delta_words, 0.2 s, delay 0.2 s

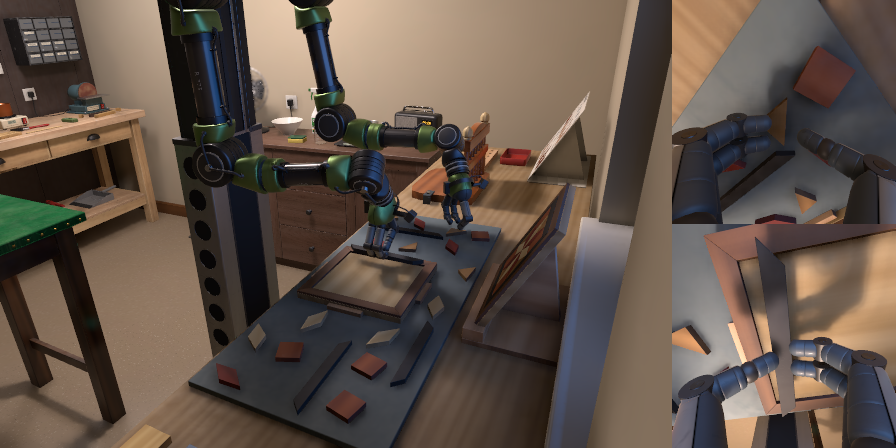R 89 525 1026, 0 100 -1, -53 -1 -85, 10, tips 0 -14 129, 12 13 131, -12 13 131. L 308 544 1210, 0 100 -1, 20 -1 -98, 25, tips 0 22 130, 12 -20 131, -12 -20 131. Base. Camera 581, -2 39 92, 100 5 0

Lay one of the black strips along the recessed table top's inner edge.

R right 5 down 8 away 11 ccw 3 close 10t500502499i500498499m500498499 L right 0 close 1t500500500i500500500m500500500 B500500500
